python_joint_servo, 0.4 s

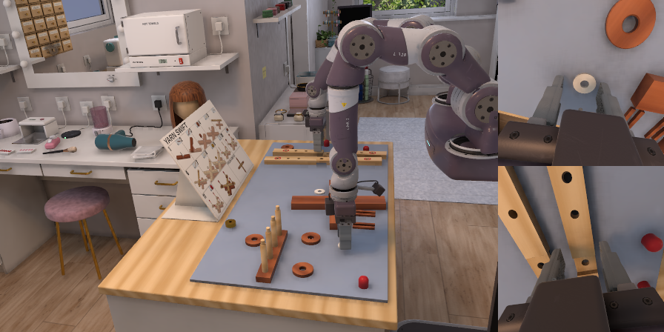R joints 23 54 25 65 -1 37 -22, 503 -376 52, -1 0 -100, -1 -100 0, 50. L joints 9 40 29 111 -2 1 3, 356 238 37, -1 0 -100, 18 -98 0, 48. Torso joints 782. Base. Camera 269 1273 703, 28 -88 -40, -96 -27 -8
right.servo_j([0.399, 0.945, 0.436, 1.126, -0.010, 0.637, -0.378])
right.gripper.move(0.050)
left.servo_j([0.165, 0.703, 0.501, 1.932, -0.034, 0.012, 0.045])
left.gripper.move(0.048)
torso.move(0.782)
base.move(0.000, 0.000, 0.000)

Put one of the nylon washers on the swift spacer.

right.servo_j([0.399, 0.946, 0.436, 1.125, -0.010, 0.638, -0.378])
left.servo_j([0.156, 0.712, 0.505, 1.928, -0.030, 0.002, 0.051])
base.move(0.000, 0.000, 0.001)
